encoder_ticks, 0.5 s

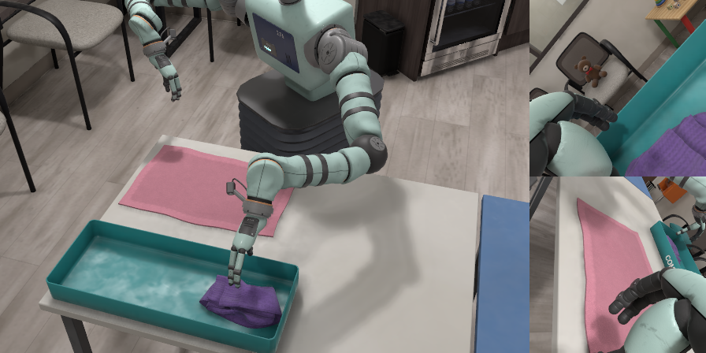R joints 73 71 -52 125 120 -70 2, 418 -110 142, -1 0 -100, 9 100 0, 41, tips 12 13 105, 18 66 105, 3 66 105. L joints 43 65 -11 83 60 -86 71, 623 519 107, 12 8 -99, -82 -56 -14, 81, tips 13 12 103, 18 -90 104, 3 -90 104. Torso joints 171. Base. Camera 1096 1226 1072, -46 -61 -64, -80 61 0
2884,2851,1459,3468,3414,1251,2072,41,12,13,105,18,66,105,3,66,105,2539,2790,1918,2991,2732,1065,2859,81,13,12,103,18,-90,104,3,-90,104,171,0,0,2048

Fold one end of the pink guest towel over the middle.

2884,2851,1459,3468,3414,1250,2072,41,13,12,105,18,66,105,4,66,105,2540,2800,1926,3009,2754,1038,2871,81,13,16,100,18,-95,101,3,-95,102,171,0,0,2048
